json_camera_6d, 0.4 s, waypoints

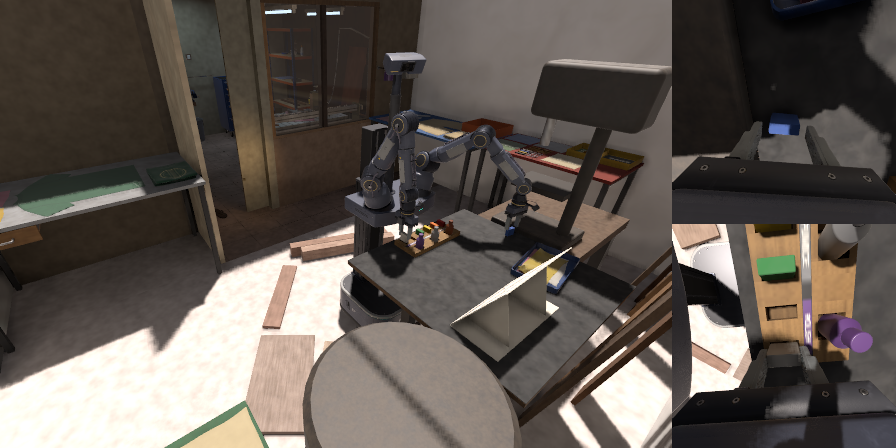R 340 53 1663, 3 85 53, 58 42 -70, 43. L 911 9 1751, 0 86 51, -89 23 -39, 60. Base. Camera 1759, 0 -86 -51
{"right": {"position": [0.340, 0.053, 1.663], "rotation": [0.813, -0.332, 0.479, 0.582, 0.418, -0.698], "gripper": 0.043}, "left": {"position": [0.911, 0.009, 1.751], "rotation": [0.451, 0.454, -0.768, -0.893, 0.230, -0.388], "gripper": 0.060}, "base": [0.000, 0.000, 0.000]}

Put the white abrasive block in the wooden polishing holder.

{"right": {"position": [0.339, 0.064, 1.669], "rotation": [0.813, -0.332, 0.479, 0.582, 0.418, -0.698], "gripper": 0.038}, "left": {"position": [0.911, 0.020, 1.759], "rotation": [0.451, 0.454, -0.769, -0.893, 0.230, -0.388], "gripper": 0.060}, "base": [0.000, 0.000, 0.000]}
